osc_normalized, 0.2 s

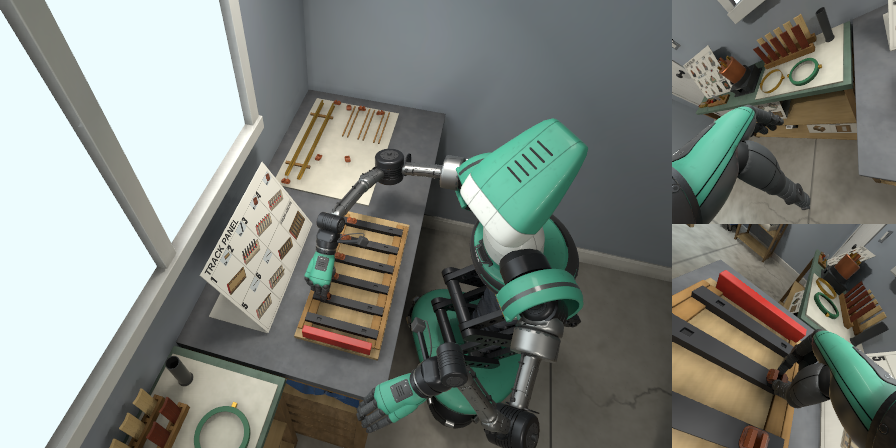R 606 8 858, 1 10 -99, 42 90 10, 2, tips 15 36 124, 16 60 125, 7 45 63, -10 43 56, -22 41 51. L 515 386 1026, 1 -1 -100, -99 -17 -1, 96, tips 15 12 123, 21 -106 124, 4 -106 125, -13 -107 122, -28 -104 102. Base. Camera 662 646 2046, -8 -60 -80, -99 14 0

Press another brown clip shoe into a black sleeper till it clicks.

[-0.003, 0.000, 0.035, 0.055, -0.002, 0.010, 1.00, 0.002, -0.025, 0.007, -0.004, 0.019, 0.006, 0.000, 0.000, 0.000, 0.000, 0.000, 0.000, 0.000, 0.000, 0.000, 0.000, 0.000, 0.000, 0.000, 0.000, 0.000, -1.00, 0.000, 0.000, 0.000, 0.000, 0.000, 0.000, 0.000, 0.000, 0.000, 0.000, 0.000, 0.000, 0.000, 0.000, 0.000, 0.000, 0.000, 0.000]
